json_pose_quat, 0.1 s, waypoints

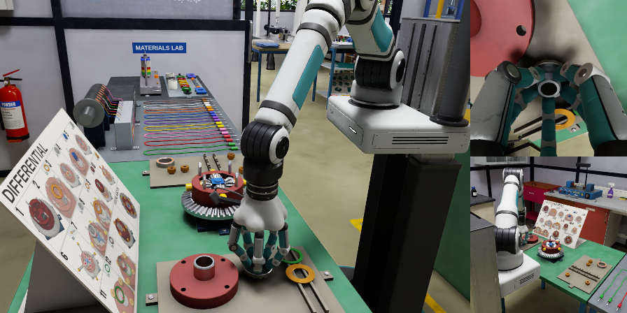R 457 445 32, 0 0 -100, -99 -14 0, 29, tips 0 -22 147, 21 -7 148, 14 19 146, -13 18 147, -21 -7 147. Base. Camera 565 1079 513, -8 -92 -37, -100 8 2
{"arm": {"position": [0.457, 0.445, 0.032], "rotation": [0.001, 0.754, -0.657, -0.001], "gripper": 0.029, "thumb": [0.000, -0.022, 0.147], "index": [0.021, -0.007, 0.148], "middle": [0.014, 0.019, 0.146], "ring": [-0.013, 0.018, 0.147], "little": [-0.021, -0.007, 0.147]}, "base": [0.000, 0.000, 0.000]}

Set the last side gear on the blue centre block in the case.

{"arm": {"position": [0.457, 0.445, 0.033], "rotation": [-0.001, 0.753, -0.658, -0.002], "gripper": 0.011, "thumb": [0.000, -0.010, 0.141], "index": [0.004, -0.002, 0.139], "middle": [0.005, 0.006, 0.139], "ring": [-0.003, 0.004, 0.139], "little": [-0.005, -0.001, 0.139]}}
